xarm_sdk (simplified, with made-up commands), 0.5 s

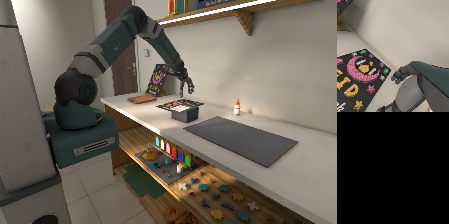R 739 208 123, 9 14 -99, 99 11 11, 70, tips 15 5 124, 21 90 126, 4 91 125. Base. Camera -72 -582 379, 61 73 -32, 76 -65 -2
arm.set_servo_cartesian([739.4, 207.6, 122.8, 173.7, -7.5, 97.4])
arm.set_gripper_position(623)
arm.move_thumb(15.4, 5.0, 124.5)
arm.move_index(21.0, 89.8, 125.6)
arm.move_middle(3.8, 90.9, 125.0)
base.move(0.0, 0.0, 0.0)

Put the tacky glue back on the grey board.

arm.set_servo_cartesian([771.1, 112.9, 129.2, 168.3, -24.5, 76.5])
arm.set_gripper_position(610)
arm.move_thumb(15.3, 4.7, 124.6)
arm.move_index(21.0, 88.4, 125.8)
arm.move_middle(3.8, 89.0, 125.2)
base.move(0.1, 0.0, 0.0)
